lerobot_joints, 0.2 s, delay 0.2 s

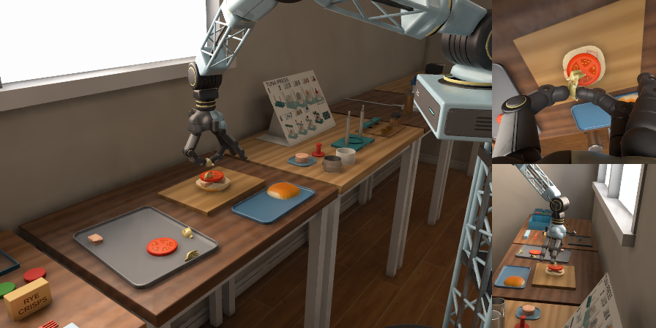R joints -26 69 -48 93 64 51 86, 772 -70 114, 0 0 -100, -70 -71 0, 11, tips 0 -20 158, 30 114 165, 0 14 160, -30 115 165. Torso joints 732. Base. Camera 380 1153 606, 20 -91 -36, -98 -21 0
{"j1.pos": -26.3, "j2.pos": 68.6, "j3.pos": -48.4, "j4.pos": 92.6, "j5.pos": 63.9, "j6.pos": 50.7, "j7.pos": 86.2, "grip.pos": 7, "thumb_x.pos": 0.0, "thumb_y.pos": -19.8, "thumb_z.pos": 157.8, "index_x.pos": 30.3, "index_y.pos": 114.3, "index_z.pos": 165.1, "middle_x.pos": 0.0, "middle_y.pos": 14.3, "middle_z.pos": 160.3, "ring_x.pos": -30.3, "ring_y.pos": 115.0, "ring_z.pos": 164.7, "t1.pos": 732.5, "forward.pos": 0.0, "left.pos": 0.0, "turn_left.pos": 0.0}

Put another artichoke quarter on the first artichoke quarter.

{"j1.pos": -20.7, "j2.pos": 72.9, "j3.pos": -46.9, "j4.pos": 88.4, "j5.pos": 66.2, "j6.pos": 49.9, "j7.pos": 83.9, "grip.pos": 0, "thumb_x.pos": 0.0, "thumb_y.pos": -18.7, "thumb_z.pos": 157.6, "index_x.pos": 30.3, "index_y.pos": 114.6, "index_z.pos": 164.7, "middle_x.pos": 0.0, "middle_y.pos": 12.4, "middle_z.pos": 159.4, "ring_x.pos": -30.3, "ring_y.pos": 114.7, "ring_z.pos": 164.9, "t1.pos": 732.0, "forward.pos": -0.1, "left.pos": 0.0, "turn_left.pos": 0.0}
